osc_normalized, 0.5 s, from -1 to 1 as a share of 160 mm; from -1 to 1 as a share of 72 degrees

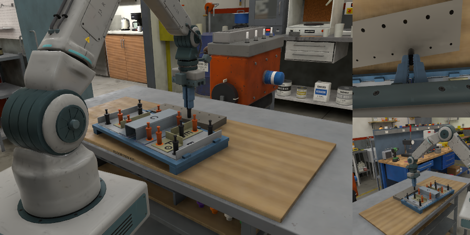R 596 -28 946, 0 1 -100, -33 -95 -1, 7. Camera -271 -437 1254, 83 44 -35, 45 -89 -5

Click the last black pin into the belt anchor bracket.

[0.002, 0.002, 0.400, 0.000, 0.000, 0.000, 1.00]
